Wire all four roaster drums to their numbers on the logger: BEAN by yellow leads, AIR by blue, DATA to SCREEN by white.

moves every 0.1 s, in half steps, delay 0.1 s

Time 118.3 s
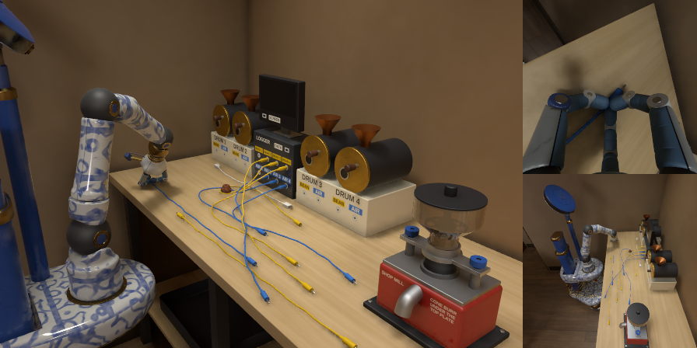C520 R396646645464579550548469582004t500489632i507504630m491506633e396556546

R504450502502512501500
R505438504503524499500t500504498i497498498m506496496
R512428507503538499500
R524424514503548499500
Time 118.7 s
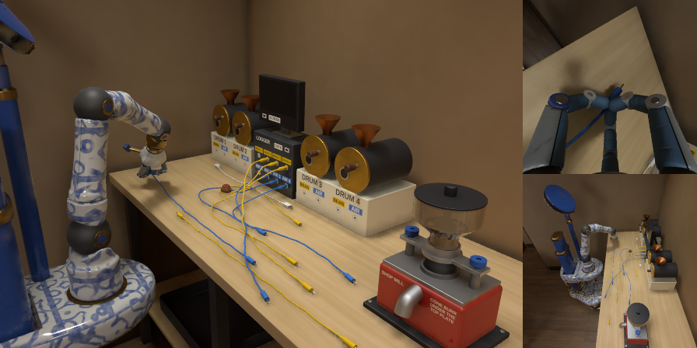C520 R397637646469579554555469578002t500490632i505503630m491506632e392555541

R541432527505552498500t500505497i496498498
R557446541505554498500
R569470548504556500500m508495495
R576494553504558500500t500506496i495497497m509494494
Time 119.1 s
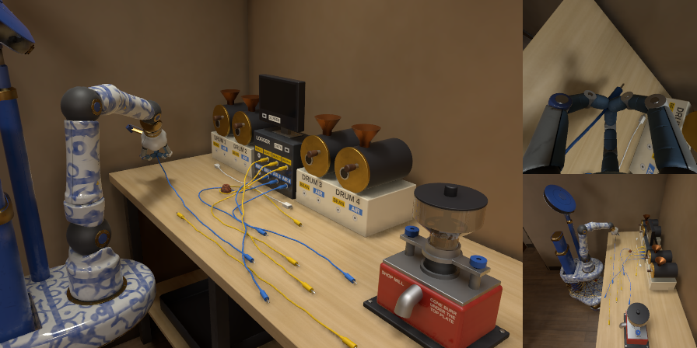C520 R407622652493577563579466551002t500490632i505503630m491506632e388554536

R580510552507558499500t500507496i494496496m510493493
R582518547507558499500t500507495i493496496m510493492
R587520536507558499500t500508495
R592520523509558499500
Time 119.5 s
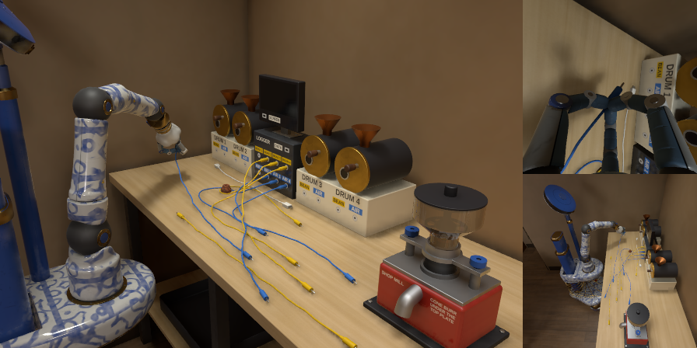C520 R422622661516575564592465518001t500490633i505503630m492506633e392556546

R592518497508558501500
R587516473506556500500
R578508456506554500500
R567504447506550500500
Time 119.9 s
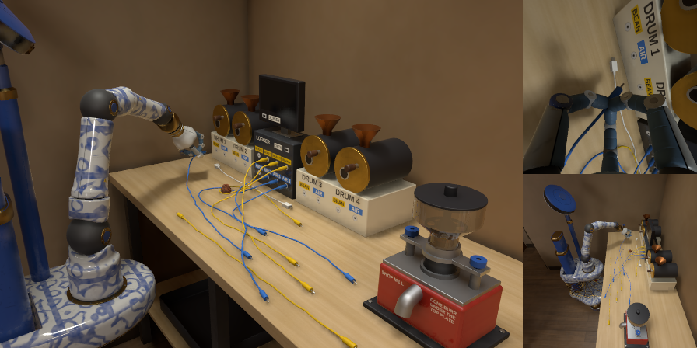C520 R442626664541573555591467477001t500490633i505503630m492506633e392558554

R558496442504540500500
R557488441504530502500
R563476431502518501500m510493492
R572466419t500506496i496498497m508495494
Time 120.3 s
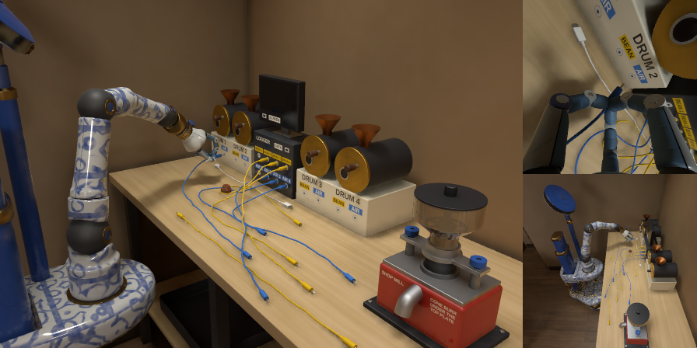C520 R458625651557571542578469445001t500490633i505503630m492506633e391557552

R576476419
R573498433
R562532459
R548554483
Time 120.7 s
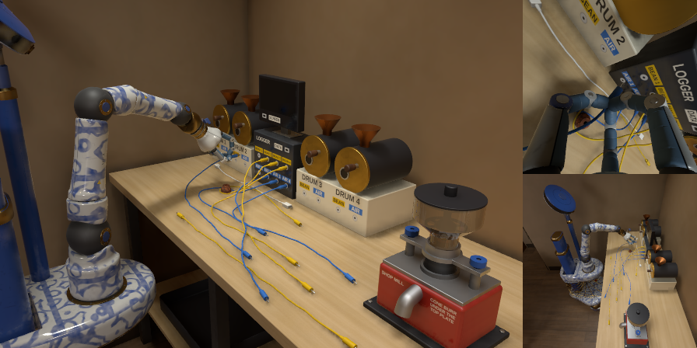C520 R474621634558571540576469443001t500490633i505503630m492506633e393555543

R535562499
R524556504
R513544505t500507496i495497497m509494493
R508530506t500506496m508494494
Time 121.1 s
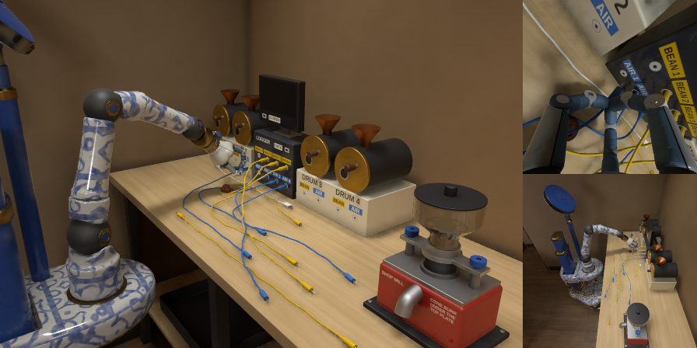C520 R482633632558571540576469443001t500490633i505503630m492506633e397557549

R505516504
R501508503
R500502500
hold
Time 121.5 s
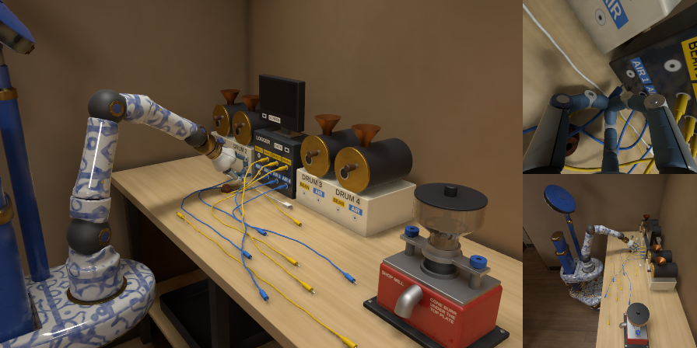C520 R483638633559571540576469443001t500490633i505503630m492506633e398558552

hold
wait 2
R506496507500498500500
R510494513
R512494513501498498500
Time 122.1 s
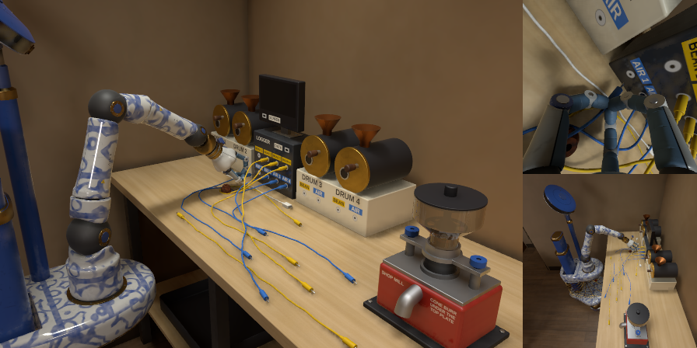C520 R484638633558571540576469443001t500490633i505503630m492506633e399559553

R512494513
R511498509501498498500
R511504505
R510506502
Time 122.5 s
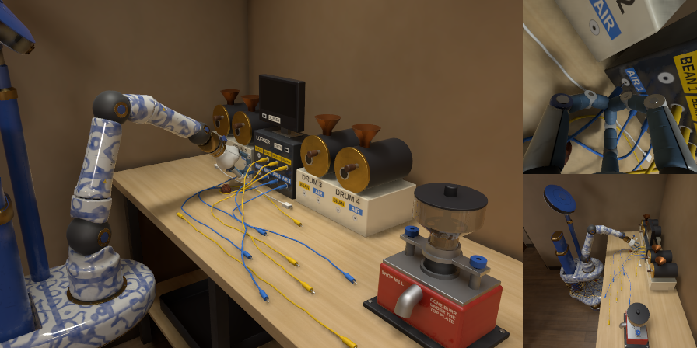C520 R486637637558570541577469444001t500490633i505503630m492506633e400560554

R510506502
R508506501
R508504501
R507500503
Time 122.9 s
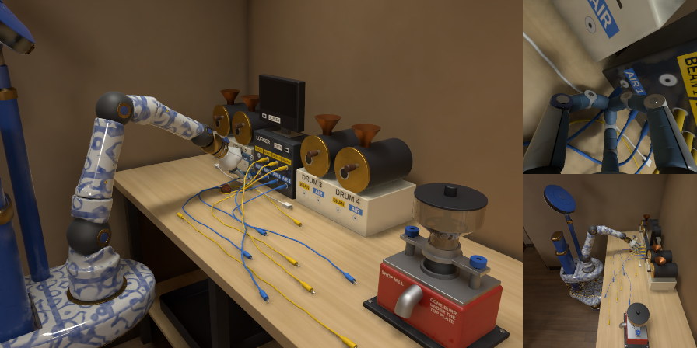C520 R488638637559570541577468444001t500490633i505503630m492506633e402560556

R505498504
R503498503
R503498503t500507495i494497496m510494492
Rt500508494i493496495m511493491
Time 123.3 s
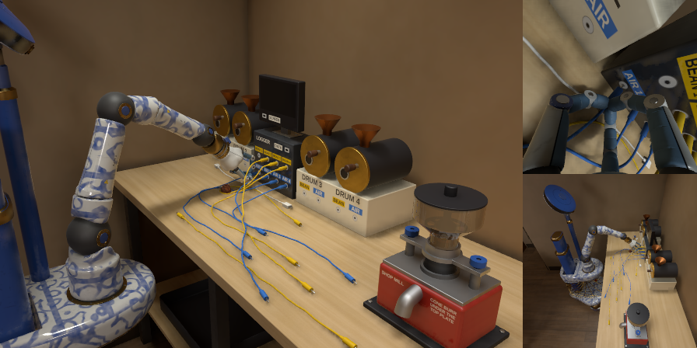C520 R489638637559570541577468444001t500490633i505503630m492506633e402561556

hold
hold
R505498504t500512492i489493491m515490487
R507498505t500514490i486492488m518489484
R510500508t500514489m518489483
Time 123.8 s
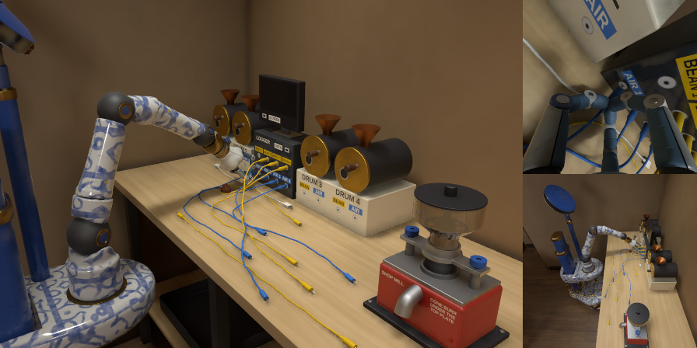C520 R490638638559570541577469444001t500490633i504503630m491506633e403561556

R510500508
R512500507
R515502506
R516500509
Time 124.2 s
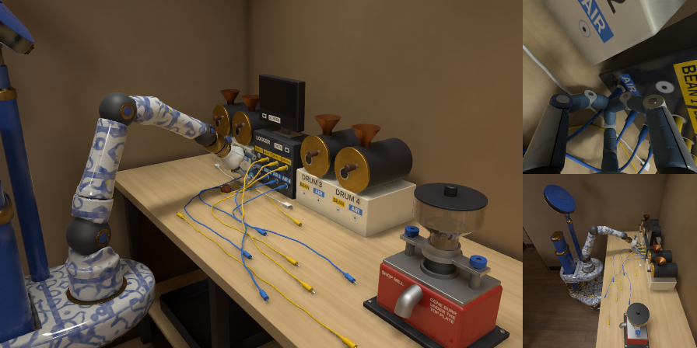C520 R491638639558570541577469444001t500490633i504502630m491505633e404561557

R513500510
R511500509
hold
R512502507
hold
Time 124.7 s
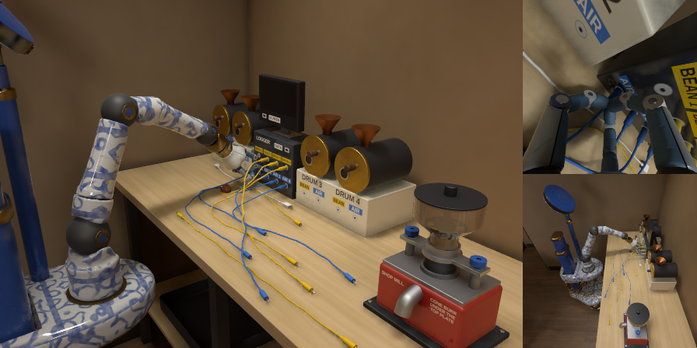C520 R492638639558570541577469444001t500490633i504502629m491505633e405562558

hold
R503500503
R498500499m519489484
R496502498t500510492i492496493m513492488
R498500499t500500497i503502499m503498495
